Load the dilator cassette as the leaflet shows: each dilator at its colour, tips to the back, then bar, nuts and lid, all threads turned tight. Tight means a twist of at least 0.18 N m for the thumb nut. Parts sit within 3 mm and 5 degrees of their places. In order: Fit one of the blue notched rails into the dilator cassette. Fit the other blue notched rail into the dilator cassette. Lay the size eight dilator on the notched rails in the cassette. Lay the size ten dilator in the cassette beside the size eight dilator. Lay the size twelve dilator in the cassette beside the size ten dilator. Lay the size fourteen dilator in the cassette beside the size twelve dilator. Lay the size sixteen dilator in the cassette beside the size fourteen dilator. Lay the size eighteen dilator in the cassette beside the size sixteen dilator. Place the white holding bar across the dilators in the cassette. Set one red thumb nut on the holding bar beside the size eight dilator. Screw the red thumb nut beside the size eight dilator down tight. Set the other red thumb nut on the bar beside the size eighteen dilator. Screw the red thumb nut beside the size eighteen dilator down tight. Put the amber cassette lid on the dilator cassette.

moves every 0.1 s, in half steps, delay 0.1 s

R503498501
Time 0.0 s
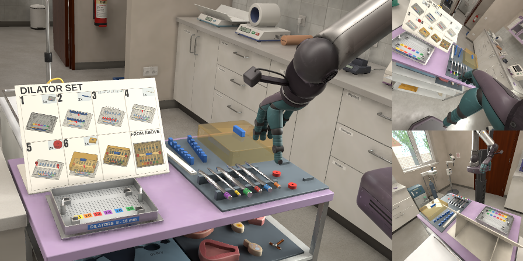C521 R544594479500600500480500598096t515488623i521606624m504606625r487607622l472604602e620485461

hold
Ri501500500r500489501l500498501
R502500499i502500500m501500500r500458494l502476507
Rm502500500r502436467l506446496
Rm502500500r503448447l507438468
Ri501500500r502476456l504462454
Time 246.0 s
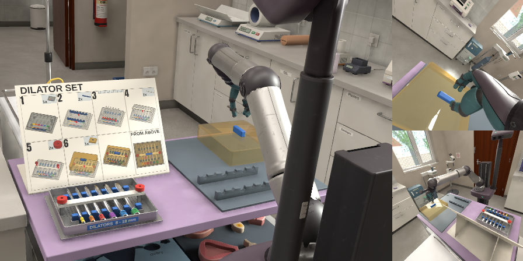C521 R550633643500600500590500544030t515524624i523569626m506569625r490540566l479539560e546579541

hold
hold
hold
hold
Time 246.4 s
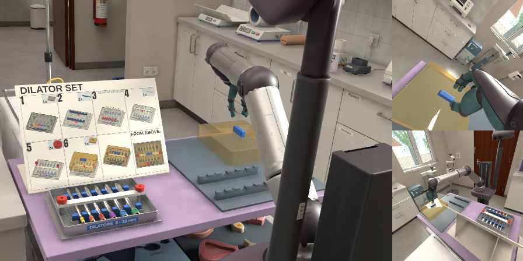C521 R549633643500600500590500544030t515524624i523569626m506569625r490540566l479539560e546579541

hold
R504512499
R507528503
R509548503
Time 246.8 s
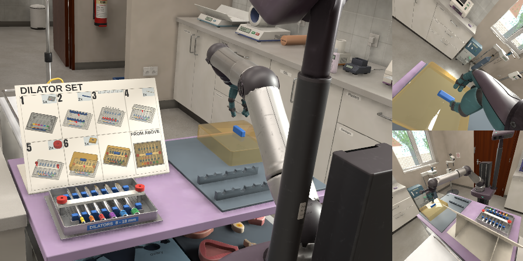C521 R550634643500600500590500544030t515524624i523569626m506569625r490540566l479539560e546580541

R508558502
R506558501
R503550501
R502538499
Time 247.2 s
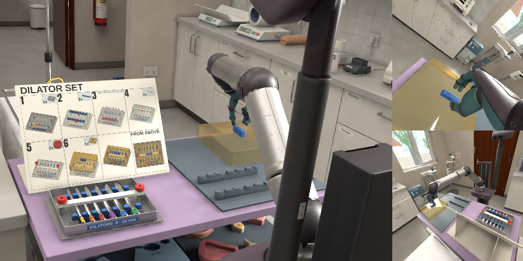C521 R551643644500600500590500544030t515524624i523569626m506569625r490540566l479539560e545581543

R501528497
R501516497
hold
hold
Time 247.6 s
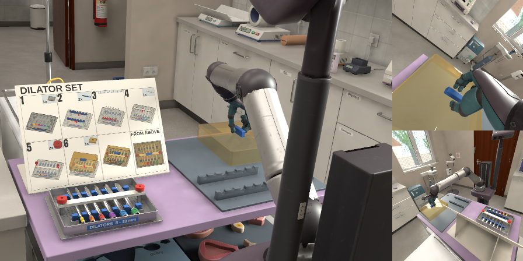C521 R551648644500600500590500544030t515524624i523569626m506569625r490540566l479539560e545582543

hold
Rt500505500i500494500m500495500
hold
Rt500505500i500494500m500495500
Rt500504500i500494500m500495500
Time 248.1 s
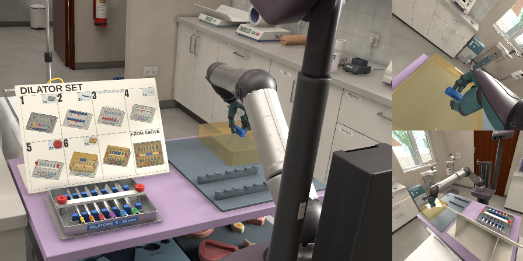C521 R551648644500600500590500544022t515528624i523564626m506565626r490540566l479539560e545582543

Rt500504500i500494500m500495500
Ri500494500m500495500
Rt500504500i500500499m500494499
Rt501504499i500496499m500497499
